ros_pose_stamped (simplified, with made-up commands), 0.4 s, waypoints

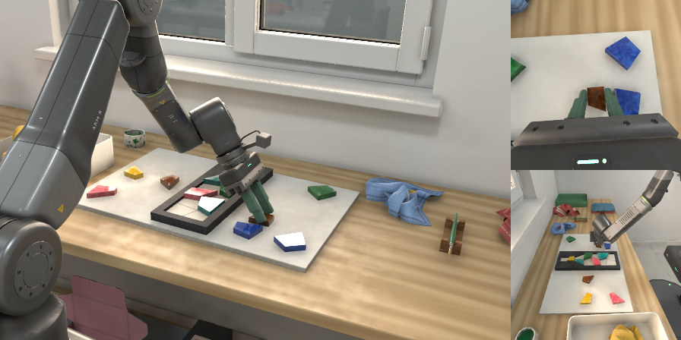R 624 -96 35, 5 -53 -85, -100 -10 0, 32. Base. Camera -330 -565 605, 81 42 -41, 47 -88 3
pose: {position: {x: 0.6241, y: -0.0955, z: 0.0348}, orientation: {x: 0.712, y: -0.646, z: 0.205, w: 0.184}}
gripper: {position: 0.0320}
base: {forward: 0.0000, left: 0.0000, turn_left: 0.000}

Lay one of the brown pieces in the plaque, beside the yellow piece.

pose: {position: {x: 0.6250, y: -0.0950, z: 0.0431}, orientation: {x: 0.714, y: -0.644, z: 0.207, w: 0.182}}
gripper: {position: 0.0000}
